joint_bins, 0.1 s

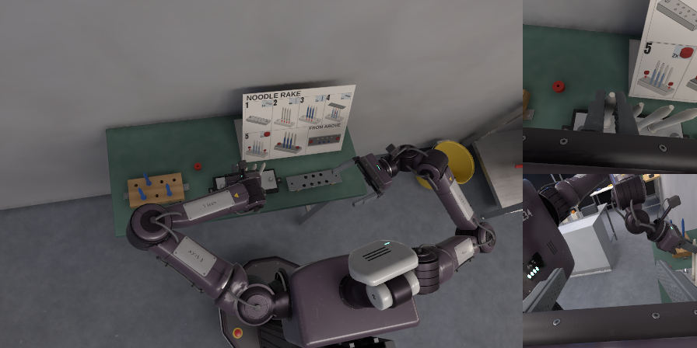R joints 26 69 -12 124 -56 58 -107, 342 -108 357, -27 95 -18, 94 22 -25, 110. L joints 108 51 -118 132 -62 -48 -14, 502 180 170, 75 4 -67, 5 -100 0, 11. Torso joints 736. Base. Camera 86 350 1334, 31 -20 -93, -16 -97 16

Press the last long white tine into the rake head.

128 128 128 128 128 128 128 255 126 128 127 127 130 126 126 0 128 128 128 128
